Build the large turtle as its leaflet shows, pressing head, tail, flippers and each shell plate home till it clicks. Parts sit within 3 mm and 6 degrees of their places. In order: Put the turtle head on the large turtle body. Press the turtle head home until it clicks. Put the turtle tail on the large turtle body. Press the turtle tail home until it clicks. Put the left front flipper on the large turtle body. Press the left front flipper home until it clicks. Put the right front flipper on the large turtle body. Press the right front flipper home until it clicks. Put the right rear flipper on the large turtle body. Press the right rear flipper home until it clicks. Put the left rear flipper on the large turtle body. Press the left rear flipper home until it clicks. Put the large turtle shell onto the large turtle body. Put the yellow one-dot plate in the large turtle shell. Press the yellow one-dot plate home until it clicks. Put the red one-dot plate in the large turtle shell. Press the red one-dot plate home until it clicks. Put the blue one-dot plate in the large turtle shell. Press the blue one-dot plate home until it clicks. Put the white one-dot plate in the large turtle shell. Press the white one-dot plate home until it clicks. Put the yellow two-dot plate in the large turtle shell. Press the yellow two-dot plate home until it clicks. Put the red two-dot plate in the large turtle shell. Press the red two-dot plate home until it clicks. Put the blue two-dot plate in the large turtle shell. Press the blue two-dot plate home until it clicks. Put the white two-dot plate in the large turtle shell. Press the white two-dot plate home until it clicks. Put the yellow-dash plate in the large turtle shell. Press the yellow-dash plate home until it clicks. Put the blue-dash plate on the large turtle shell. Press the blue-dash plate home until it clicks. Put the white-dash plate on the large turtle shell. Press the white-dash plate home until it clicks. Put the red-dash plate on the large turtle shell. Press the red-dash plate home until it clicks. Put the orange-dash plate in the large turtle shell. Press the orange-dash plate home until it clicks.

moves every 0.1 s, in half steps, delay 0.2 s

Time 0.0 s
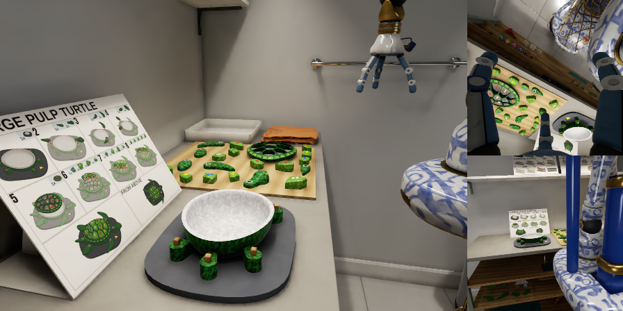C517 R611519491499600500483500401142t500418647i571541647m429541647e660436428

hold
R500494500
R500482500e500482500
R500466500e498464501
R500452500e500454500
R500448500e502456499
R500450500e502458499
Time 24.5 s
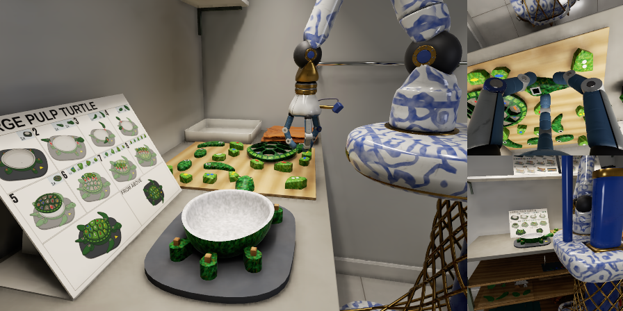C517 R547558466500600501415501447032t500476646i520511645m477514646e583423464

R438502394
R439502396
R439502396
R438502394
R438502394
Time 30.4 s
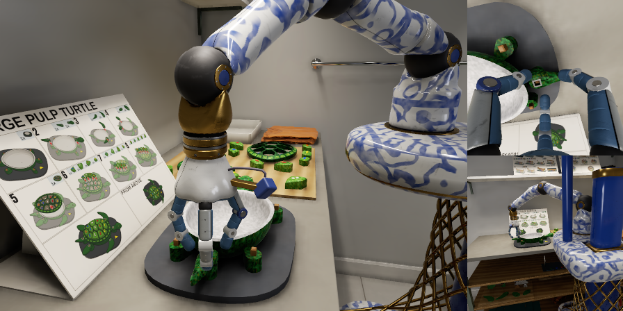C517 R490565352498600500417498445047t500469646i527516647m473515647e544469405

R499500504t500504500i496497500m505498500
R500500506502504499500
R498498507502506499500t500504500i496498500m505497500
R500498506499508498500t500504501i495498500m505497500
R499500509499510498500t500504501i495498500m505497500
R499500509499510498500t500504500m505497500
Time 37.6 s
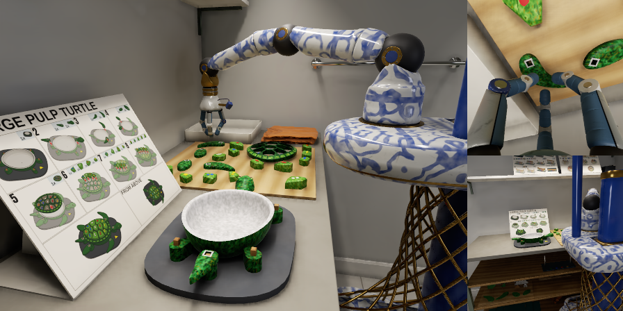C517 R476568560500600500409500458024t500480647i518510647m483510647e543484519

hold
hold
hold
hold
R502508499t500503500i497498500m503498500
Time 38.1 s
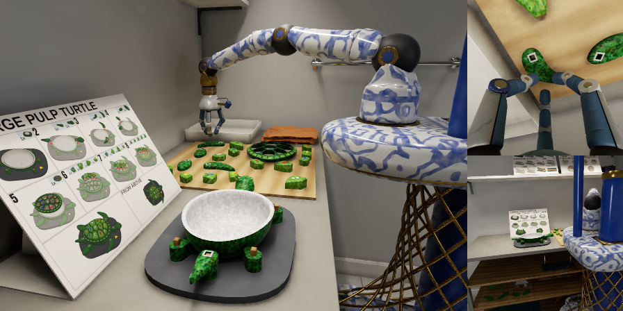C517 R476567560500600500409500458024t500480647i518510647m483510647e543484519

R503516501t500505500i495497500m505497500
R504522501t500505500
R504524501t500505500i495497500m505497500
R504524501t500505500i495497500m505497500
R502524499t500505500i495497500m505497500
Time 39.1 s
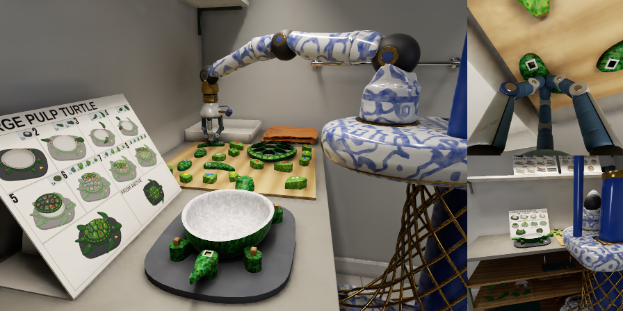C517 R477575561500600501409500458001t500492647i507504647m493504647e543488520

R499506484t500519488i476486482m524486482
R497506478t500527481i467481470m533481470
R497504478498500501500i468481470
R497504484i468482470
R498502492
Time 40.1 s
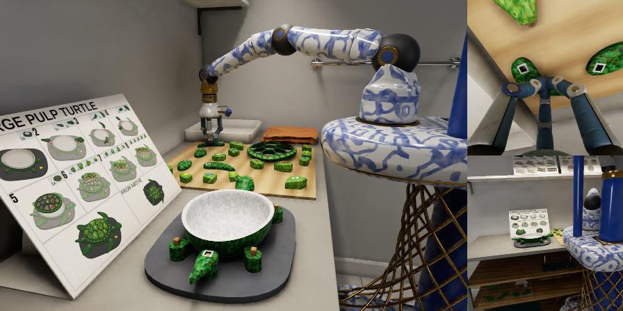C517 R476573557500600500409500458000t500494646i505503646m495503646e543483519

R500486500t500524483i470482471m531483472
R502474499t500512490i482489483m519490484
R503472501t500486499i508504497m493505498
R503476503t500471501i526514501m475515501
R508482506500504500500i528516502m473517502
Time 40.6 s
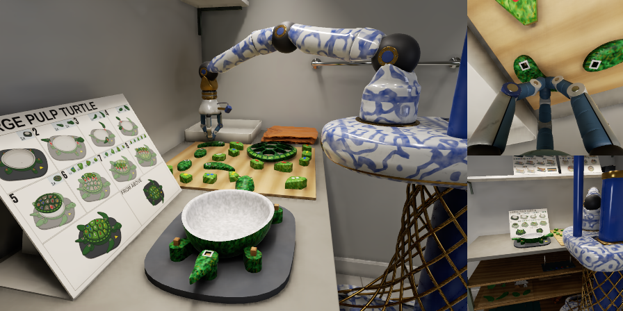C517 R477570557500600500409500458000t500494646i505503646m495503646e544481519

R511488509500506500500t500477502i524514503m476514503
R514496512500510500500t500490500
R514506510500512500500i504503500
R513512508500508500500m498501500
R513514506500504500500
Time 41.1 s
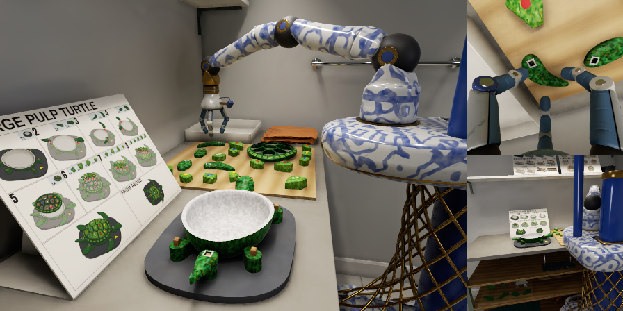C517 R479567558500600500408500462059t500462647i533518647m468519647e545478520

R508518504
R503520503t500501500
Ri499500500m501499500
hold
hold
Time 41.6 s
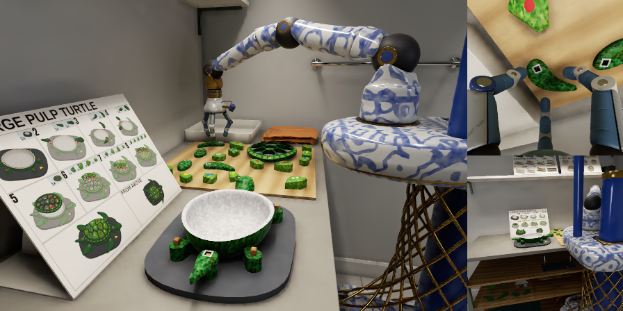C517 R481571560500600500406500465061t500461646i534519647m467520647e546479521

hold
R503510510
R504518518
R504524520500502500500
R502524512
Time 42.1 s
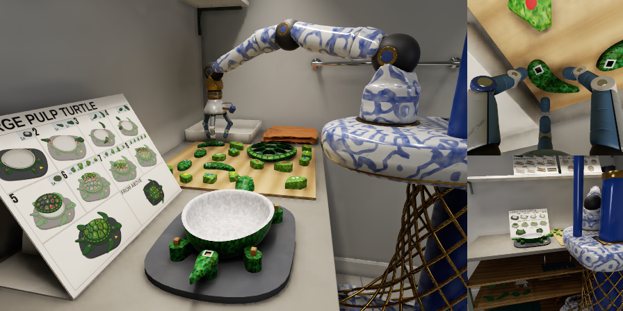C517 R482573562500600500406500465060t500462646i533519647m467519647e546482522

R502524506
R501524502
R501516502
R500506500
hold
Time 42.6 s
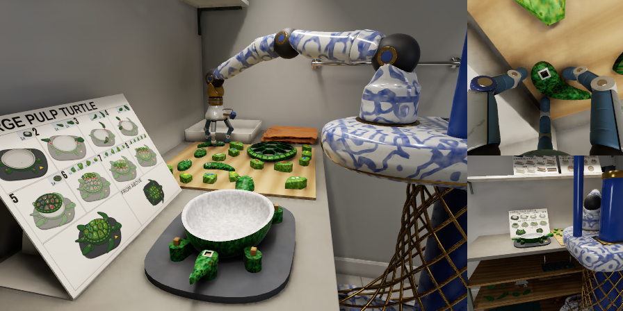C517 R482579564500600500406500466060t500462646i533519647m468519647e545487522

hold
Rt500505500i495497500m505497500
R500502500499500498500t500511500i490495500m510494500
Rt500511500i489494500
R502500499t500503500i495497499m505497499
Rt500503498i493496497m507496497
hold
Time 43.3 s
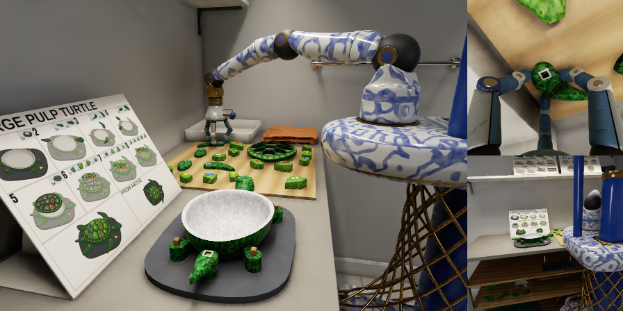C517 R482578564500600500406500466047t500470647i528516647m473515647e545487522

R501490496t500504498
R501468491m506498498
R502454472
R503456444
R503468413
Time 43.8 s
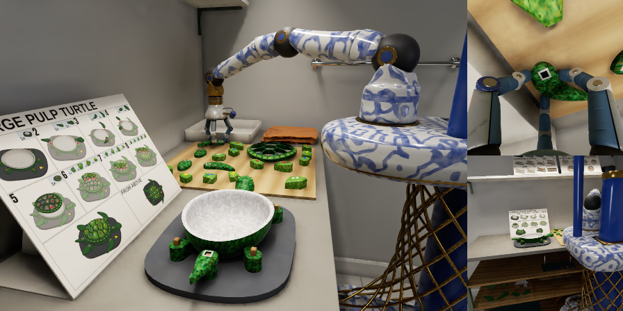C517 R482575563500600500406500466046t500469646i528515646m473514646e546481521

R506478389
R506484374498498501500
R506488370e501436458
R504490370e496446455
R502492369499498498500e490454449
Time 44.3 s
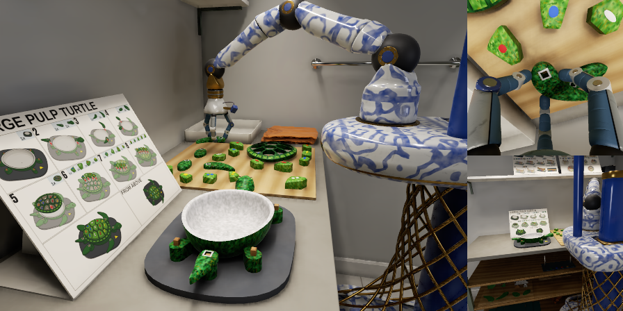C517 R483568537500600500406500465046t500469646i528515646m474515646e548460512

R497490368
R496492371
R495490373498498501500
R494492372
R492490372
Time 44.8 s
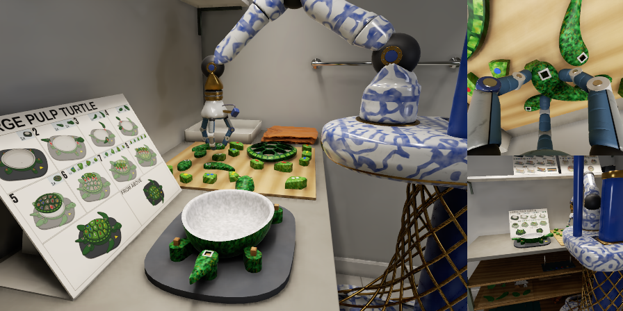C517 R484566503500600500407500464046t500469646i528515646m474515646e544449497

R488490371
R486492372497498499500
R485492370
R484492373500498500500
R482490371500498500500
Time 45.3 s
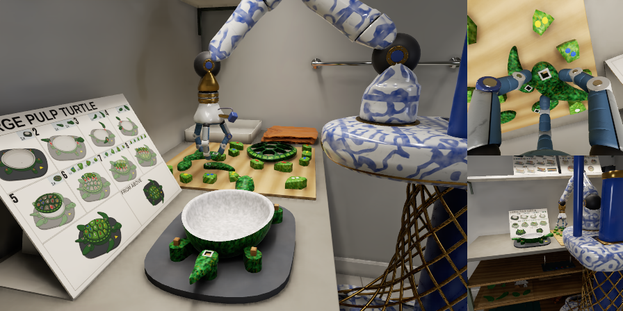C517 R482564473500600500407500463046t500469646i528515646m474515646e541446483

R478490373
R476492375498498501500
R475494378
R475496384
R481506407
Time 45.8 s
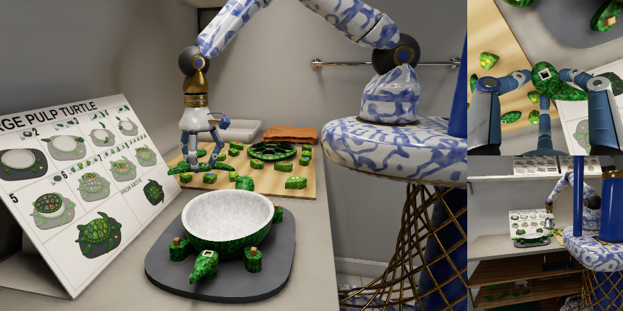C517 R476562436500600499408500462046t500469646i528515646m474515646e535451461

R488520443e484532471
R496524474
hold
R499502498
hold
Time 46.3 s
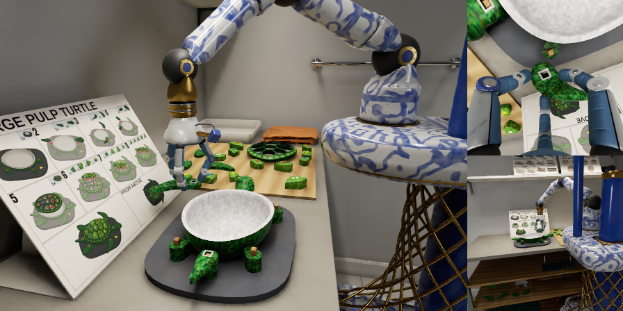C517 R473565419500600499408500462046t500469646i528515646m474515646e531457453

hold
R505502490501498502500t500507498i490493496m510496497
R513506481t500511496i484490493m515493494
R515506476503500501500t500512496
R515506481503500501500
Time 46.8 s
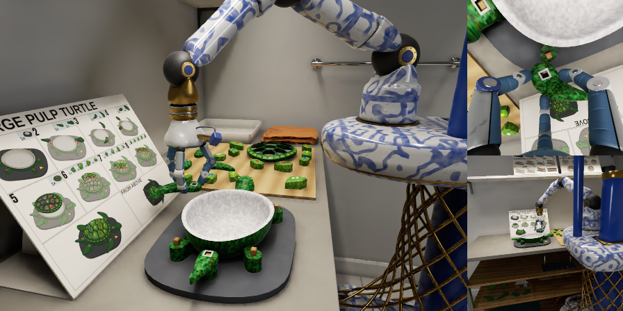C517 R474566417499600499408499461045t500469646i528515646m474514646e532457452

R508506487
R503506495
R500506500
R500508500
R500510500
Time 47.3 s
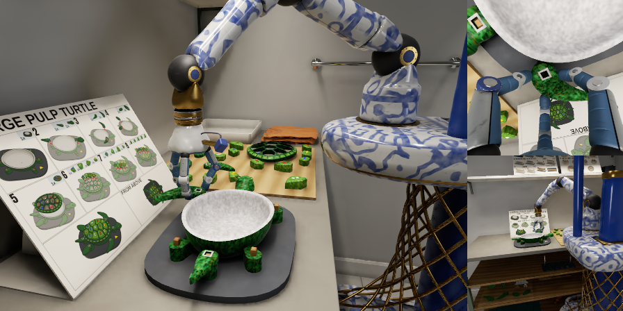C517 R476567414499600500408499461044t500470646i528515646m475514646e532457450

R500510500
R500510500
R500510500
R500508500
hold
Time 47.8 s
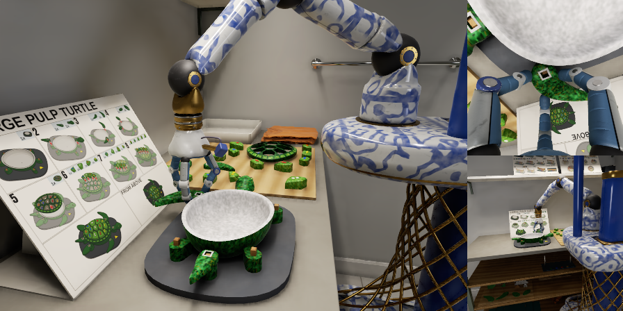C517 R476570414499600500408499461044t500470646i528514646m475514645e531459449

hold
hold
Rt500506498i491495497m507497498
Rt500501500i499500500m501500500
Rt500499500i501500500m499500500
Rt500498500i501501500m499501500
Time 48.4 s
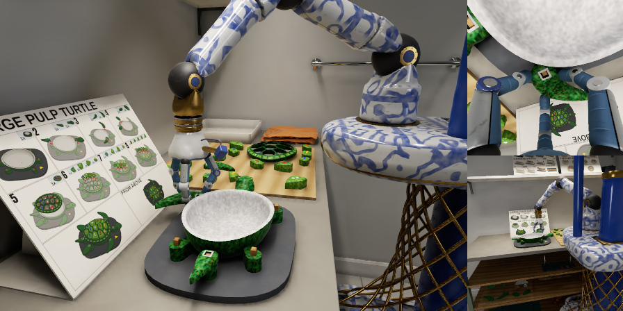C517 R476571414499600500408499461045t500469646i528515646m474514646e531459449

Rt500498500i502501500m498501500
Rt500497500i502501500
Rm498501500
Ri501501500m498502500
Rt500499500i501501500m497502500
